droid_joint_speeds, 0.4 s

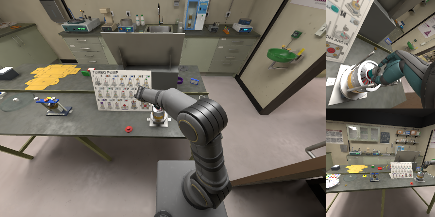R joints -35 20 2 100 -48 57 97, 485 191 170, 3 -4 -100, 82 -57 5, 20, tips 13 17 104, 13 62 105, 5 37 62. Torso joints 570. Base. Head 0 50. Camera 16 160 688, 64 0 -77, 0 -100 0

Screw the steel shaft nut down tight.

[0.69, -0.31, 0.29, 0.41, 0.88, -1.19, -2.26, 0.76, 0.000, 0.000, 0.000, 0.000, 0.000, 0.000, 0.000, 0.000, 0.000, 0.000, 0.000, 0.000, 0.000, 0.00, 0.00]
